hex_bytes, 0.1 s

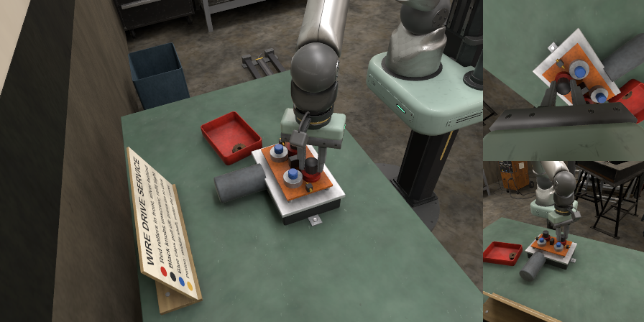R 80 544 507, 0 100 0, -95 0 31, 26. Camera 648, -8 71 70, 99 12 0

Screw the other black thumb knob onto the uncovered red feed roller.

800800800800800AE0FFF
